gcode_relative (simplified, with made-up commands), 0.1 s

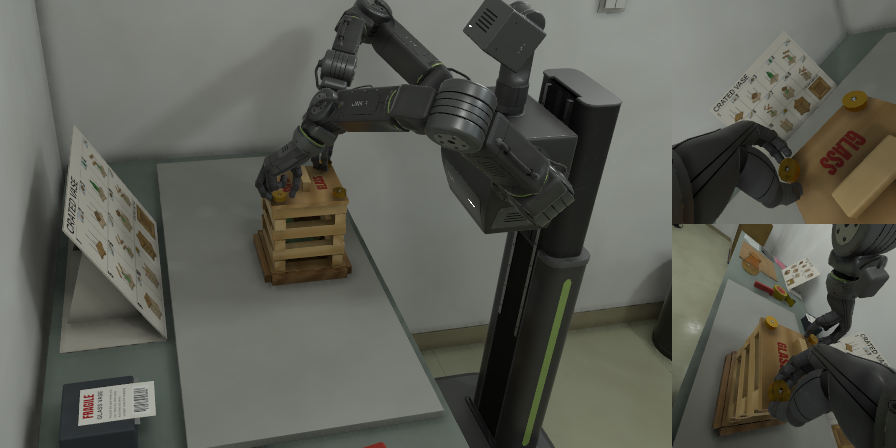R 404 -103 1054, -2 -1 -100, 58 82 -2, 19, tips 11 24 104, 21 56 105, 5 55 105, -8 34 51, -18 33 46. L 524 19 1059, -2 0 -100, -99 12 2, 32, tips 12 -17 104, 20 -62 105, 6 -61 105, -8 -34 53, -18 -33 47. Base. Camera 770 1274 1788, -24 -82 -53, -97 25 5

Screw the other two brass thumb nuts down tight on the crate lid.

T1 G91 G1 X0.7 Y0.6 Z-0.1 A0.4 B0.1 C-11.1 S4.5
T1 M100 (ring) 0.1 -0.1 -2.2
T1 M100 (little) -0.3 1.1 -1.9
T2 G91 G1 X0.1 Y0.6 Z-1.1 A0.2 B0.1 C11.9 S32.2
